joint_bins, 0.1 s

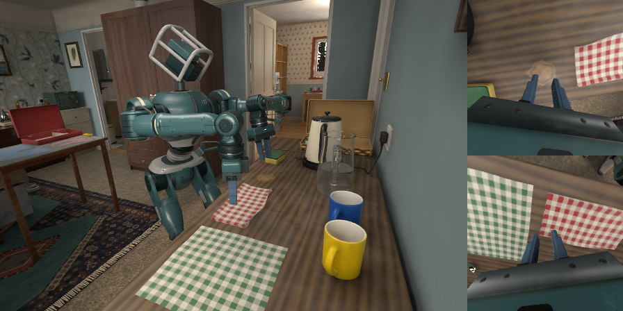R joints 97 23 -93 55 -85 92 -17, 609 -188 87, 1 -1 -100, -76 65 -1, 25. L joints 93 33 -84 108 83 -96 73, 459 109 98, 21 5 -98, 0 -100 -5, 28. Torso joints 320. Base. Camera 1073 -568 413, -73 61 -32, 65 76 -4

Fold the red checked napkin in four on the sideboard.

129 128 128 128 129 129 143 57 129 132 128 135 127 126 146 64 128 128 128 128
